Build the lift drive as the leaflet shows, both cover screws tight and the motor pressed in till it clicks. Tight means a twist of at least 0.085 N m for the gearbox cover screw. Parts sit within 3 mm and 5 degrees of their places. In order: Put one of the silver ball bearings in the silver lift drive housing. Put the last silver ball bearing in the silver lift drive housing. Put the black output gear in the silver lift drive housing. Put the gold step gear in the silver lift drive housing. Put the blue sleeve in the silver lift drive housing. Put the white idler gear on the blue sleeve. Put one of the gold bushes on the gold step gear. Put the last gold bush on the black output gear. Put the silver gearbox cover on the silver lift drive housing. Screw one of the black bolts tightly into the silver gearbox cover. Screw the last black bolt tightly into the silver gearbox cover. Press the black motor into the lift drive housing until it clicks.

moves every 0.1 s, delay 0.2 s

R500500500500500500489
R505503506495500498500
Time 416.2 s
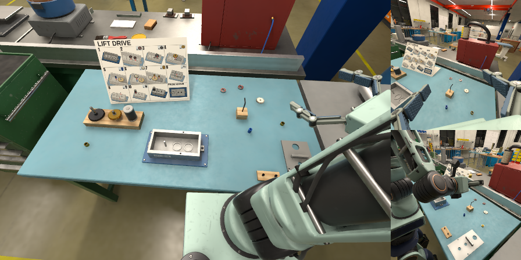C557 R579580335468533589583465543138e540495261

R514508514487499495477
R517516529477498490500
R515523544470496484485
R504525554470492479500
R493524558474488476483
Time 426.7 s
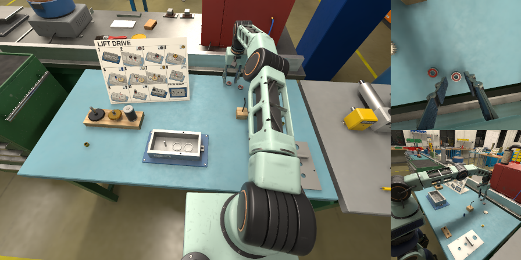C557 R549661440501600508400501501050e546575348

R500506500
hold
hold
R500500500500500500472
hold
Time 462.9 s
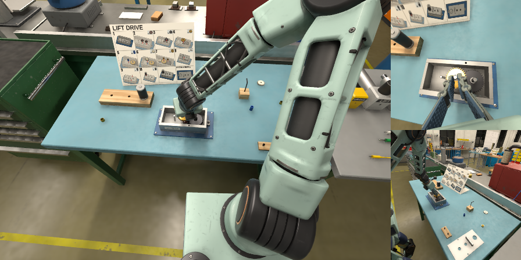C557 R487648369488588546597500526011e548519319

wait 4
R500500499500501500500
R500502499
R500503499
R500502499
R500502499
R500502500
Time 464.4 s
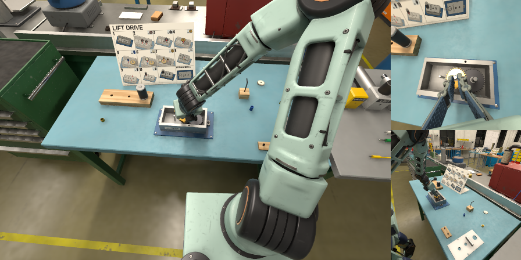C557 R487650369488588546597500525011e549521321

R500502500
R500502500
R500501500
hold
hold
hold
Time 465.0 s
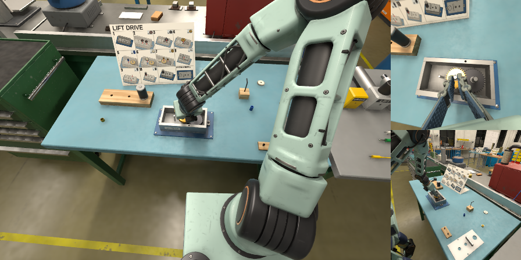C557 R487651369488588546597500525011e549522322

R500500500500500500515
hold
hold
hold
hold
hold
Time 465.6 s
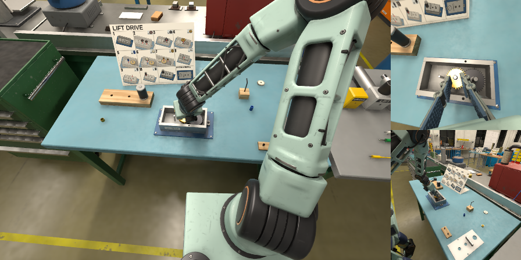C557 R487651369488588546597500525026e549522322

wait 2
R500495500
R500488499
R500478499
R502471500e499477473
R510472503500502500500
R521477506499505500505
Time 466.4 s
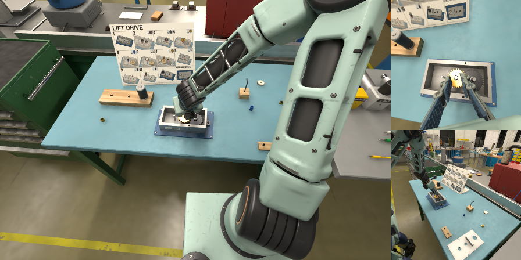C557 R488643369488588546597500525026e548515314

R536486510498508500500
R549494513498511500500
R558502516498513500500
R559506516498514500500e521503496
R560510516498514500500
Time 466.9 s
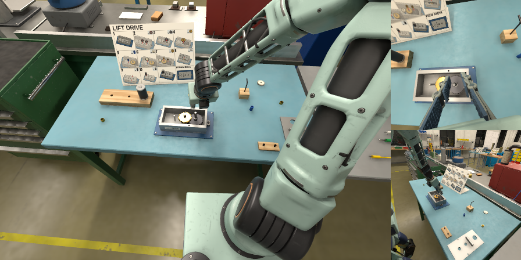C557 R508637374496589545600500509031e553508303

R560513516499514500504
R558514516499514500500
R559514516499514499500e521513506
R559514516499514499500e522514506
R559515516500514499500e521515507
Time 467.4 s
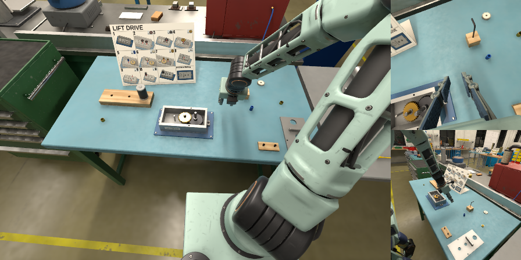C557 R541643383506590542599501483035e565513304

R556517515500514499500e519517509
R550518513500513499500e517517510
R537515510501510499500e513514509
R523511506501506499500
R510505503
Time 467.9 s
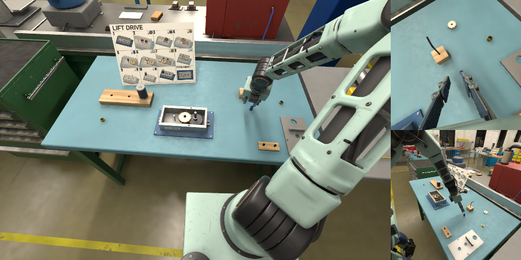C557 R569652390517591539592500460035e575522309

hold
hold
hold
hold
hold
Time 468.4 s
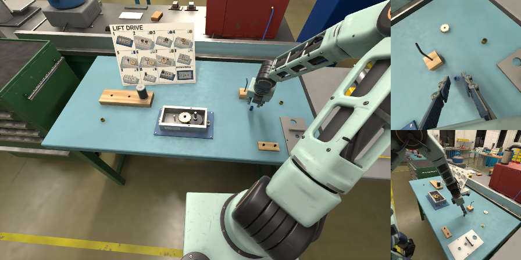C557 R571654391518590539591500459035e576524310

R499500500
hold
R499500500
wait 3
R500505500
R500512500
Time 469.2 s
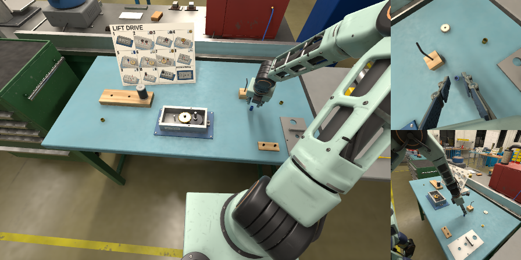C557 R571654391518590539591500459035e576523310

R500518501
R500520501
R500515500
R500509500
R500503500
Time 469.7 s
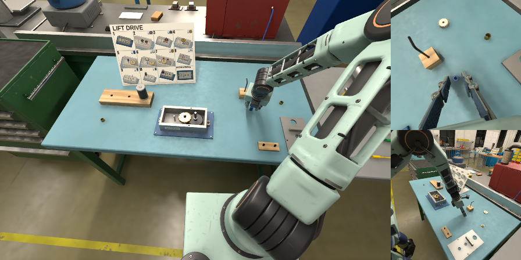C557 R571662391518590539591500459035e577529315

hold
hold
R500500500500500500473
hold
hold
hold
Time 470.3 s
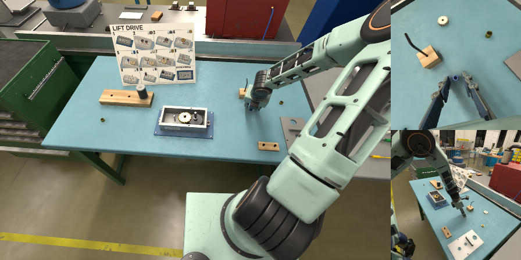C557 R571663391518590539591500459029e577529315

hold
hold
hold
hold
R499495500500501500500
R496489499500502500500
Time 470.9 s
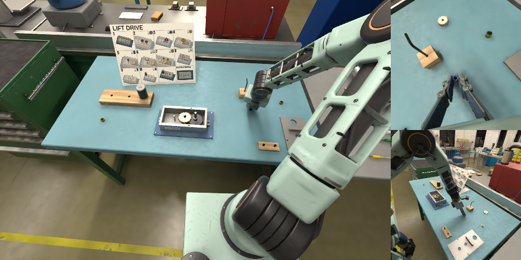C557 R571663391518590539591500459015e577529315

R485483496500505500500
R472479494500508500500
R457478492500513500500e474486502
R449479491500516500500e470489507
R443480489499518500500e466491510
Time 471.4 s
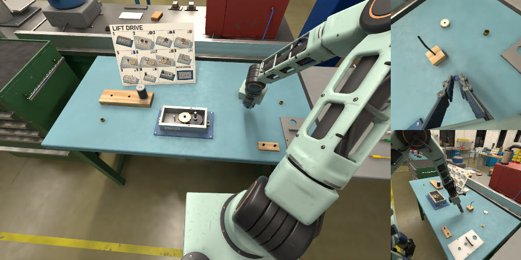C557 R560653389522590537585500448015e569523314

R442480489499518500500e466494510
R443480489499518500500e467497511
R444480490500518500500e467499511
R444480490500517500500e467502512
R442480489499518500500e466505512
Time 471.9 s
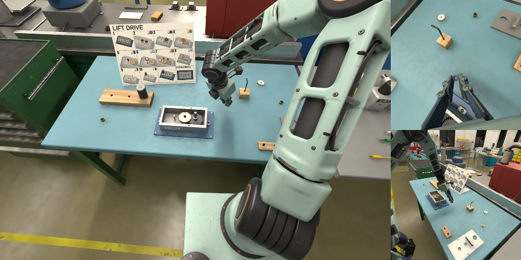C557 R529642383533590528563501422015e551519319

R443482490499518500500e465508514
R443486490500518500500e464511515
R442493490500517500500e462516516
R440500489500518500500e458521518
R443509490500517500500e458526518
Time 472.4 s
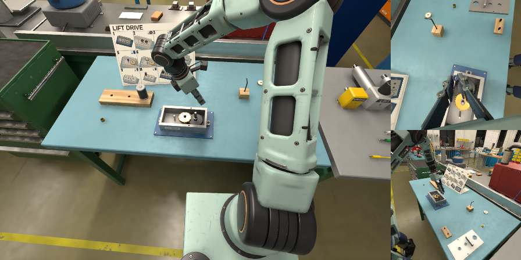C557 R498634378540590515534501406015e531524327

R447516491500516500500e459529516
R459523492501514501500e466529513
R473526495501510501500
R486522498
R495515500500501501500
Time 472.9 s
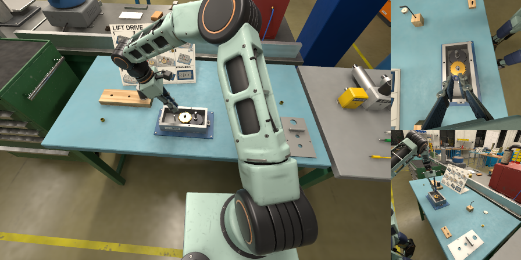C557 R473643373543590504507501400015e512539335

R500507500
hold
hold
R500501500
R500503500
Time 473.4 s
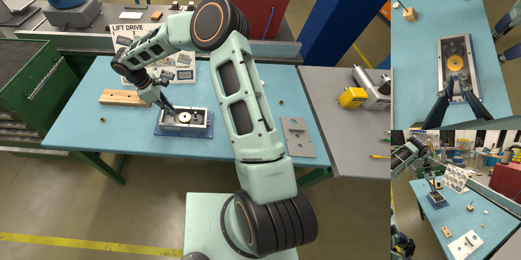C557 R472647373542591504506501400015e510541335

R500504500
R500503500
R500503500
R500503500
R500504501
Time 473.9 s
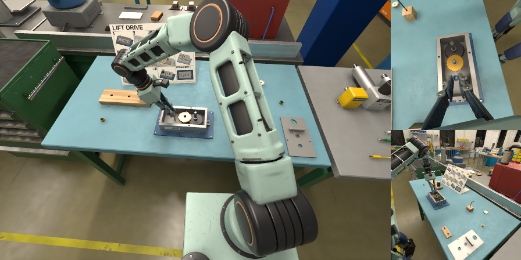C557 R472648373542591503506501400015e510542336

R499504501
hold
hold
hold
R499503500
R499507500
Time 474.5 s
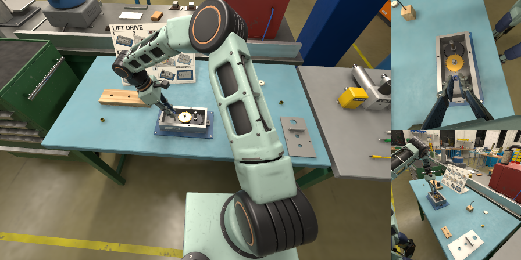C557 R472649373543590503506501400015e510543336

R499512501
R499515501
R500516501
R500515500
R499511500
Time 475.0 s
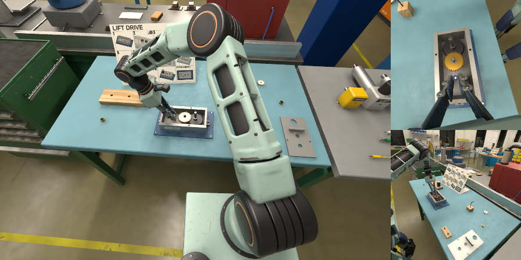C557 R472655373543590503506501400015e508546338

R499506501
hold
hold
R500500501500500500514
R500500501500500500513
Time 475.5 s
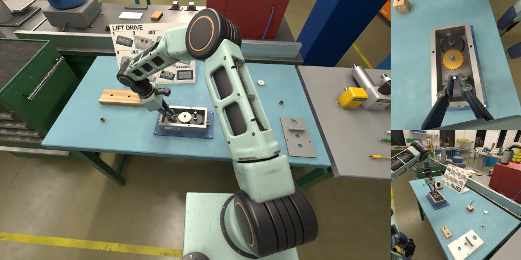C557 R472658373542591503506501400015e508548338

hold
R500500499
hold
hold
hold
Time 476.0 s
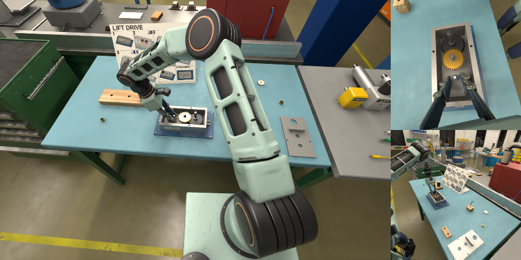C557 R472658373542591503506501400028e508548338

R500495500
R500488500
R500478500e506489497
R501471500e508485495
R505467502e509482493
R510467505500498500504e512481492
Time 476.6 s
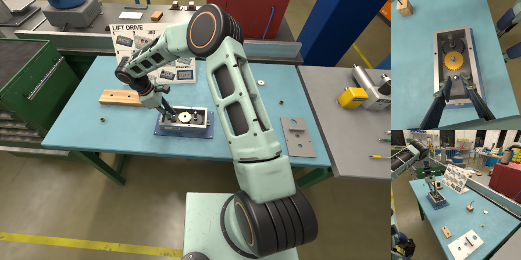C557 R472652373542591503506501400028e510543336

R523472513500495500500e521480493
R536478520500493500507e528481494
R547484527500491501500e535483495
R551491529500489501504e537487495
R553496530500489500500
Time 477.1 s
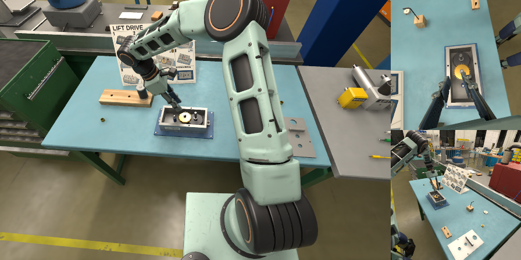C557 R484637380541591507514502401036e523533333

R554498530500490500504
R555498531500490500500
R555498531500489500504
R553499530501489500500e533499496
R553499530501489500503e533502496
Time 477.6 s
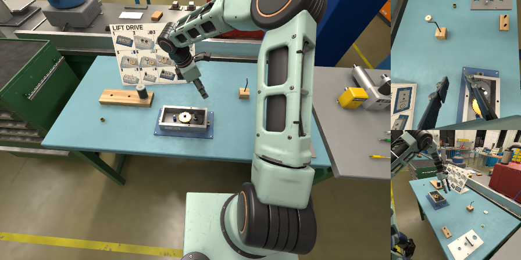C557 R513635396539591515533501406046e541529330

R555499530501489500500e531503495
R555499530501489499504e529505495
R554499530501489499500
R554500531501489499503
R554500531502490499500
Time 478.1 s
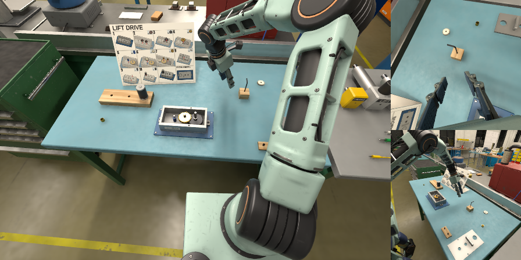C557 R543634412535591523552501415056e558531328

R554500531502490499500
R553503530502489499500
R551508528502489498500e525522502
R546519526502489498500
R540530523502489498504
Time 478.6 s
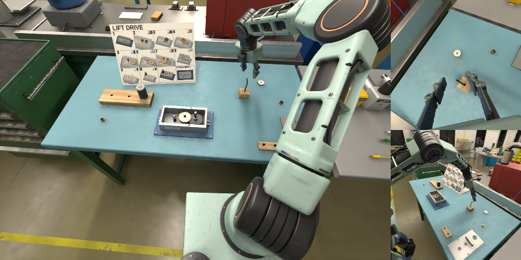C557 R572635428532590531568501427059e571540328

R534539520502490498500
R529541517502491498500
R521534513502493499497
R513522508502495499500
R505510504
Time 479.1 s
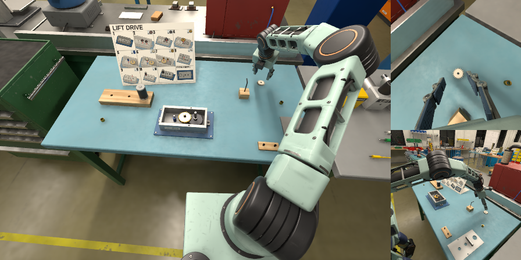C557 R592652439528588537580499440063e579558332

hold
hold
hold
hold
hold
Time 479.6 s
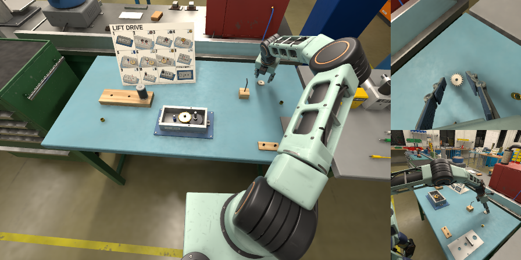C557 R594656440528588539582500443060e579560333

R500505500
R500509501
R500514501
R500515501e501511503
R499513500e502510502
R500507500
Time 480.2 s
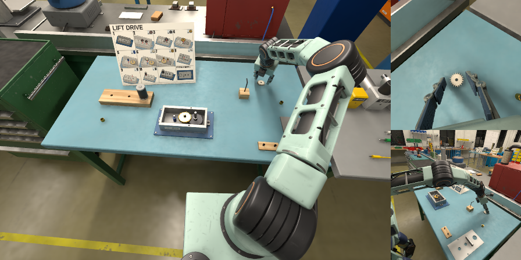C557 R594662441528588539582500443060e579563334

hold
R500501499
R500501499499499500473
R500500500
R500500500500500500500
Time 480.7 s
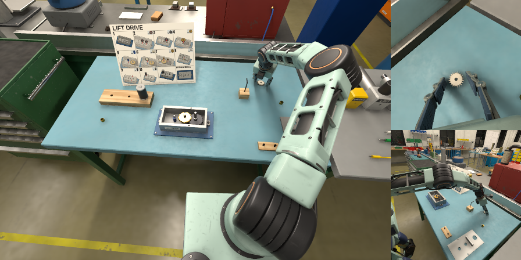C557 R594664440528588539582499443060e580565334

hold
hold
hold
hold
hold
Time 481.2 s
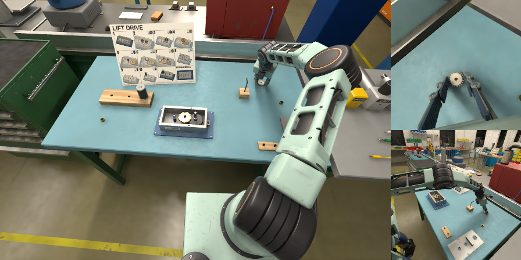C557 R594664441528588539582499443042e580565334

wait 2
R499495501
R496490503500501500500
R486485507500504500500
R474484509500507500500
R460485505500510500500
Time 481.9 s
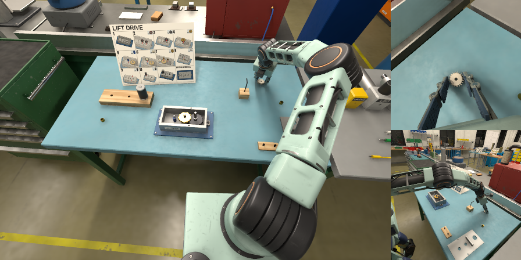C557 R592660442528588539581500441042e577563335

R450488497500512499500
R446490486500513499500e470483508
R446490479500513500500
R447490473499513500500
R448491470499513500500
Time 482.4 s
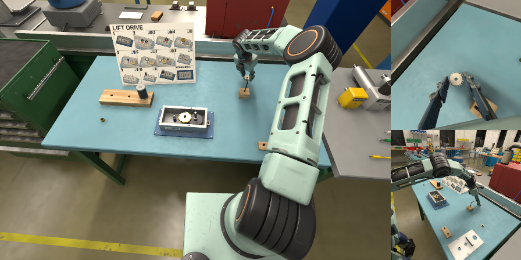C557 R566653438536587533566501425042e562554339

R447491468499514500500
R448491466499514501500e474486500
R450492465499514501500e476489500
R450492464499514500500e474490499
R450492464499513500500
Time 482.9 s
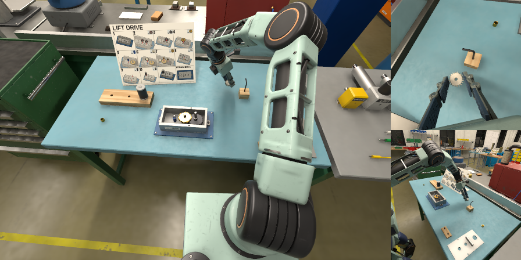C557 R538648421542588523546502411042e547545339

R450491463499513500500
R451492462499514500500
R451492462499514501500
R451492462499513501500e474499499
R451492462499513500500
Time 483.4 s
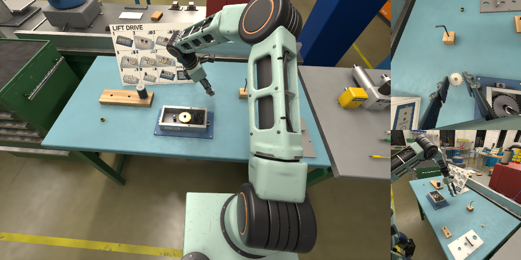C557 R511644402546588512523502403042e531540338

R452492463499514500500
R452493464499514500500
R452497464499513500500
R454503466499512500500e472510500
R463512474500510500500e478514502
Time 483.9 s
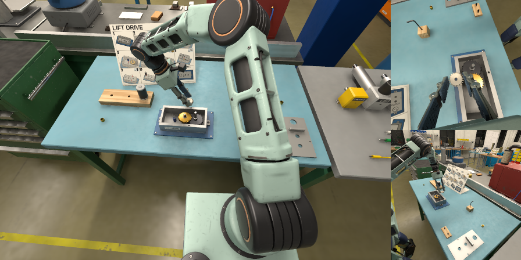C557 R485640382548588500498502400042e515540336

R475518483500508501500
R487518491
R495513497
R500508499
R500503500500500500500
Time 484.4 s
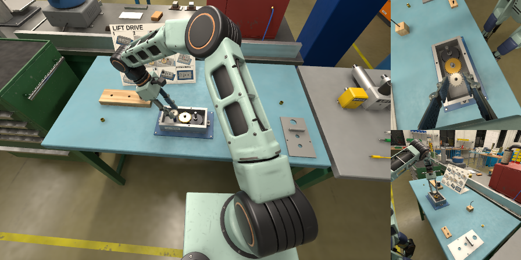C557 R472648373547588495486502401042e507547338

hold
hold
R501501500
R501502501
R501502501
R500502500
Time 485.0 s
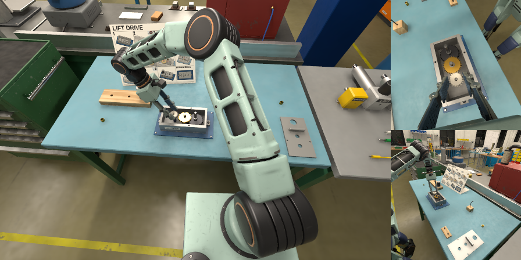C557 R473649373547588495486502401042e507548338

R500503500
R500504500
R500505500
R500506500
hold
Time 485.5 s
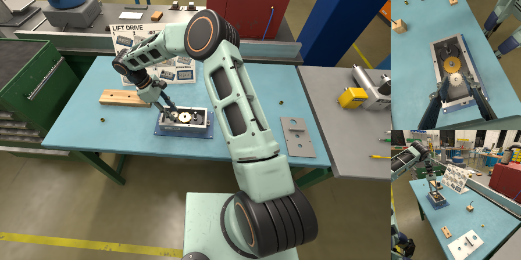C557 R473650374547588495486501401042e507549338

hold
hold
R500502500
R500504500
R500504500
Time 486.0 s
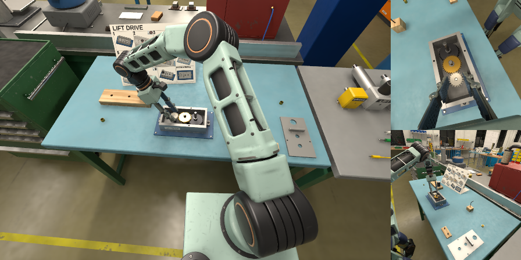C557 R473652374547588495486502401042e507549338

R500503500
R500502500
hold
hold
R500500500500500500514
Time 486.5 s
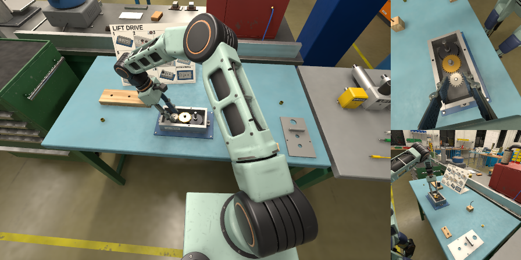C557 R473654374547588495486501401042e506550339

R500500500500500500508
hold
hold
hold
hold
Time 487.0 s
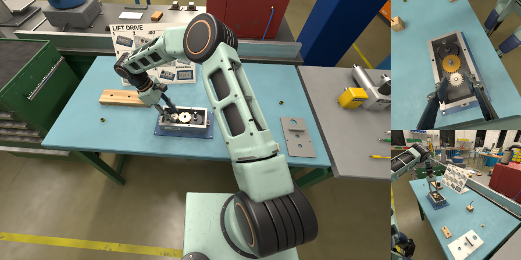C557 R473654374547588495486502401050e506550339

R500495500
R500488500
R498478500500499500500
R495473500499496501503
R485477500497489504503
R475485500494481507495e502496498
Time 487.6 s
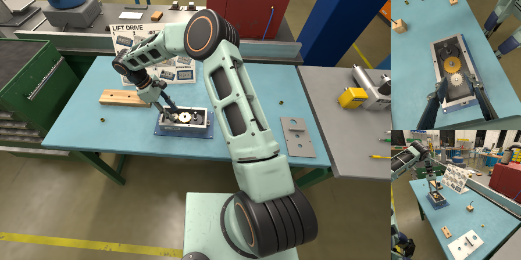C557 R472647374547588495488501401050e507545337

R464495500493473509500e499502500
R457501501493467511500e497506502
R454505501494464511500
R454506501495463511496
R453506501497463511500
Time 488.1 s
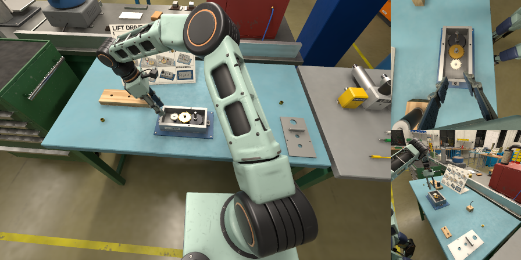C557 R455642374533594504533492406047e506546337

R454506501499463510500
R455506501501463509500
R454507501502462508497e494511502
R454507501504462507500e493513503
R454507501506462506500
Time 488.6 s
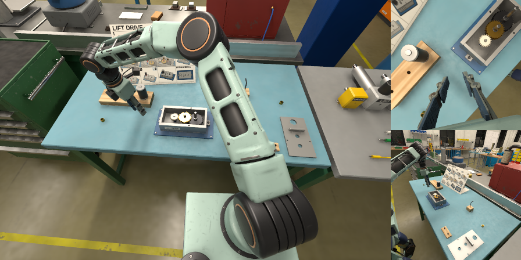C557 R430645374510598516587499450041e501551337

R454507501507463505500
R454508501508463505500
R455509501510463504500
R455509501512463504503e490515500
R457512501513465503503e490517500
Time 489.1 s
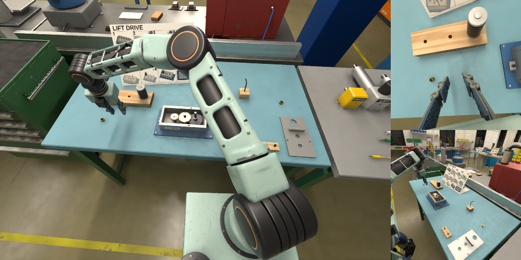C557 R405649375488596526598508518040e495558337

R462515501513468503497e490517500
R472514501511476502500e492512499
R482511501508484501500e494509499
R492505501504492501500e499505501
hold
